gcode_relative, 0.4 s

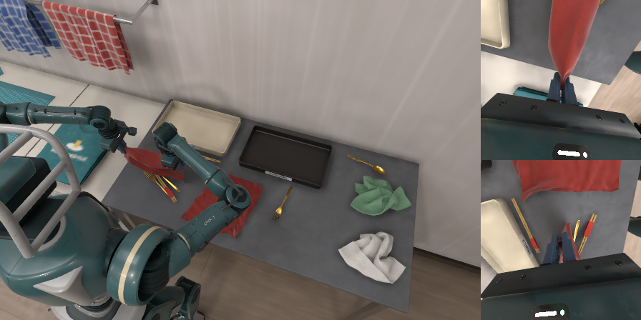R 453 -68 137, 9 -1 -100, -100 1 -9, 8. L 449 174 136, 9 0 -100, -100 -1 -9, 5. Base. Camera -65 -515 1122, 52 21 -83, 34 -94 -3

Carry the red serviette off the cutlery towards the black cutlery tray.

T1 G91 G1 X0.0 Y0.0 Z0.0 A0.0 B0.0 C0.0 S8.0
T2 G91 G1 X0.0 Y0.0 Z0.0 A0.0 B0.0 C0.0 S6.0
M100 (base) 7.4 -34.2 0.0
